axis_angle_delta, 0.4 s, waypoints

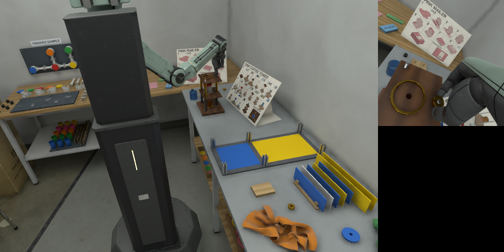R 484 -561 258, 0 0 -100, 95 -30 0, 10, tips 17 35 148, 21 76 150, 8 52 79, -14 49 71. Base. Camera -1051 -116 885, 83 -13 -54, -19 -98 -7

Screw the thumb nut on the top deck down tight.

position: 0.0 0.0 0.0; rotation: 0.01 0.00 -1.00 9.9; gripper: 0.0; thumb: 0.6 2.1 -0.6; index: 0.3 -1.8 -0.7; middle: 0.0 0.1 -0.4; ring: 0.0 0.2 -0.4
base: 0.0 0.0 0.0
